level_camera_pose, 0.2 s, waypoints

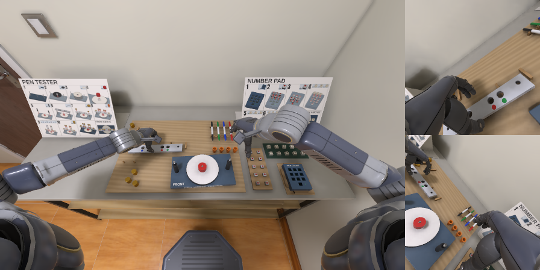R 139 461 330, 0 100 0, -34 0 94, 96, tips 15 -12 123, 21 106 124, 4 106 125, -13 107 122, -28 104 102. L -235 610 422, 6 100 5, 1 5 -100, 54, tips 15 -12 124, 24 -81 126, 6 -82 126, -10 -40 66, -22 -39 59. Base. Head 0 52. Camera 673, 0 79 62, 100 0 0
R535615333500600500466500594096t500500500i500500500m500500500r500500500l500500500 L441652355506600505501505400054t500500500i500500500m500500500r500500500l500500500 B500500500 E500500

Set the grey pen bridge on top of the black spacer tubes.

L441654356505600506501506400054t500500501i501501500
